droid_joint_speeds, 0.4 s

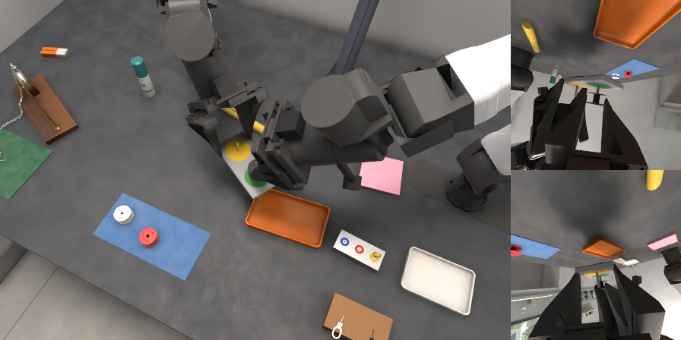R joints 42 -26 136 29 74 -18, 245 -85 904, 27 63 -73, -92 40 0, 55. L joints 47 -12 132 5 68 -13, 273 -13 925, 24 -82 -52, 95 30 -3, 29. Camera 502 131 1385, -42 -28 -86, -54 84 -1

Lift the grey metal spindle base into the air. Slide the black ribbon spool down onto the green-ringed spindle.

[0.00, 0.00, 0.00, 0.00, -0.01, 0.00, 0.39, 0.00, 0.01, 0.07, -0.08, 0.00, 0.00, 0.62]
